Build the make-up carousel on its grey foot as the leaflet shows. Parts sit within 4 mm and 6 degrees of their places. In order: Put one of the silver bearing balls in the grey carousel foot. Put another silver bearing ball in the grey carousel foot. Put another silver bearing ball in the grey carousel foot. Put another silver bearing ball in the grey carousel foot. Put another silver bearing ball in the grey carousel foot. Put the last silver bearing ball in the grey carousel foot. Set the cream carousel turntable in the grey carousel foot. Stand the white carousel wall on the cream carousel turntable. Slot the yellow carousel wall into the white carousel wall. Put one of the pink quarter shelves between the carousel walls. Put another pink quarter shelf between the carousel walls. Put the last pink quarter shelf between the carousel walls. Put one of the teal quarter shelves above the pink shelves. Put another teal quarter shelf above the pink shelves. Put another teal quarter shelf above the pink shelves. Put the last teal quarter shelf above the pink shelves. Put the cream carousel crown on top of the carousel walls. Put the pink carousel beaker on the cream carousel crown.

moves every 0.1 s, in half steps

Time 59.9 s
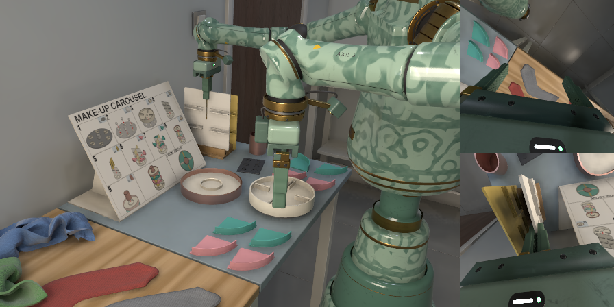C523 R483611632498600500458499409004e556561628 L523591427501600501491501400110e581530384

R519454481501492502500
R542462461500482500500
R563478438500468500500
R579492422499456498500
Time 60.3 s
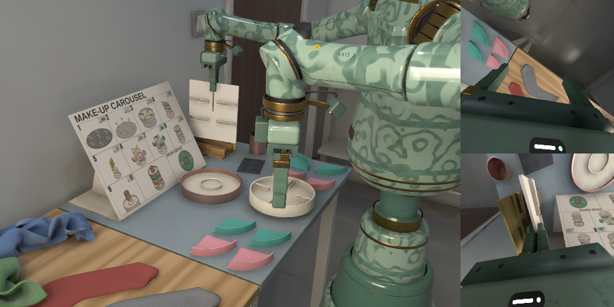C523 R490604624497600501470500405004e562561635 L523591427501600501491501400110e581530384

R586500415499450498500
R587502412499450498500
R584502411499450498500
R579502407499450498500
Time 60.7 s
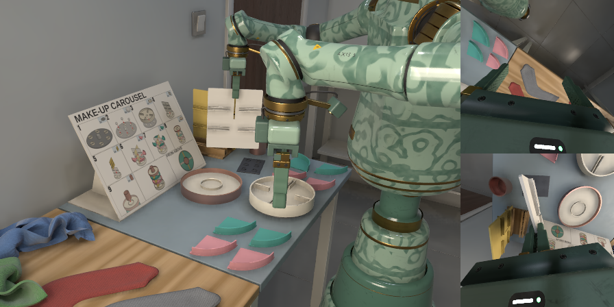C523 R509604605498600500507500400004e571563640 L523591427501600501491501400110e581530384

R576502402499450498500e505516492
R570500396499450498500e490520480
R564500393499448498500e475520471
R557502390499448498500e463518462
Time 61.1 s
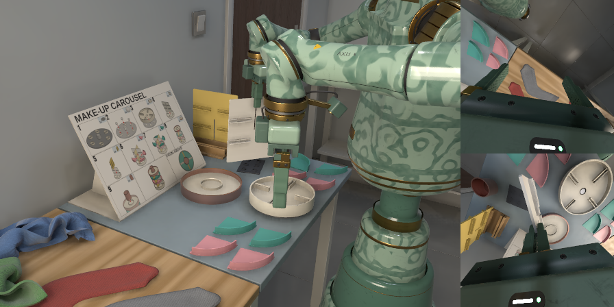C523 R524605584499600500543501410004e570567637 L523591427501600501491501400110e581530384

R553500388500450500500e455520450
R550498385500450500500e448518438
R548500386500450500500e447518429
R545500393499452498500e450516425
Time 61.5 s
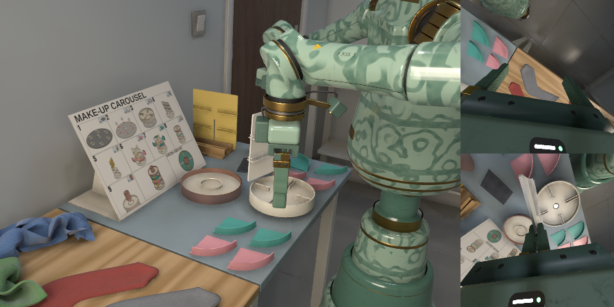C523 R534605560499600501573502432004e559570624 L523591427500600501491501400110e581530384

R539500411499460498500
R529498436498472501500
R515498467498486501500
R505498490
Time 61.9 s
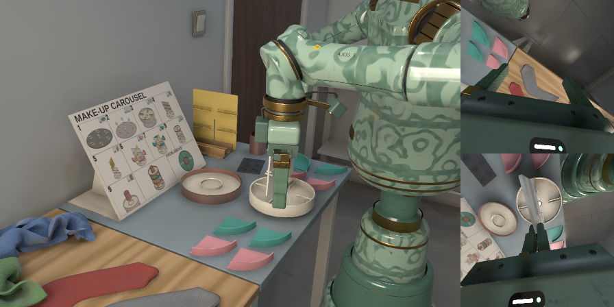C523 R540606546499600500586501449004e552572613 L523591427501600501491501400110e581530384

hold
hold
R504512500501500497500
R507522500
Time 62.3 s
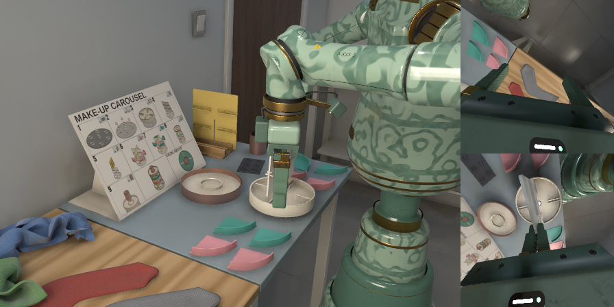C523 R541607545500600500586500449004e553573613 L523591427500600501491501400110e581530384

R505524501501500497500
R503522501
R502522499
R502520499
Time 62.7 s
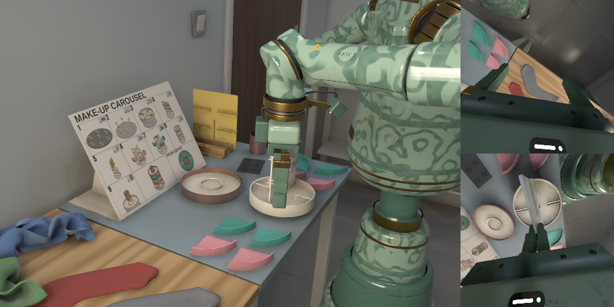C523 R541612545501600501586499449004e556577613 L523591427500600501491501400110e581530384

R501512502
hold
hold
hold
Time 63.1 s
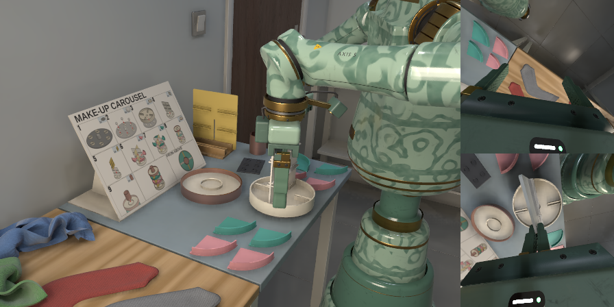C523 R541614546501600500586499449004e557578613 L523591427500600501491501400110e581530384

hold
R500502500500500500520
hold
hold
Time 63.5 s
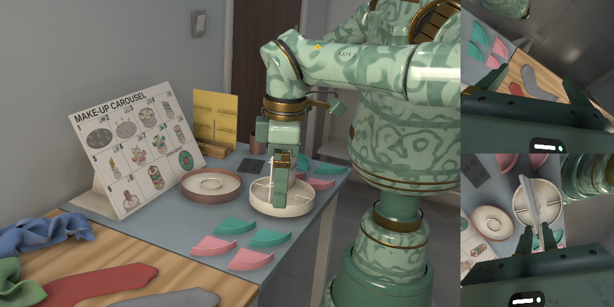C523 R541614546501600500586499449024e557578613 L523591427500600501491501400110e581530384

hold
R502488499
R502468499
R500452500
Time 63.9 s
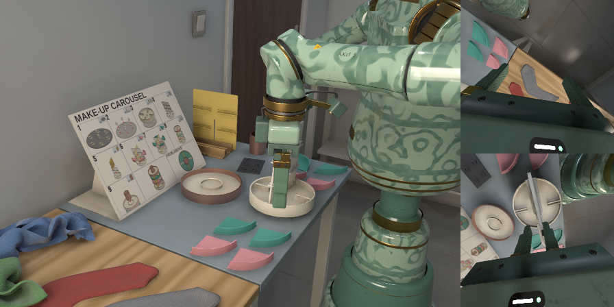C523 R541611545501600500586500449024e555575613 L523591427500600501491501400110e581530384

R498448501
R493454516500504500500
R479466546500514500500e505472539
R464482576500526500500
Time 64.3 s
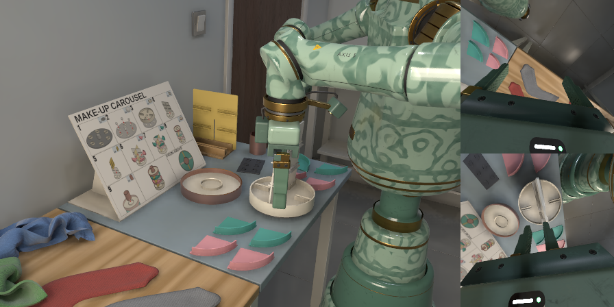C523 R539601550500600500584500445024e551566618 L523591427501600501491501400110e581530384

R454498598500538500500
R448506611500546500500e556492573
R445508613500550500500e558494565
R445508613502550499500e554492554
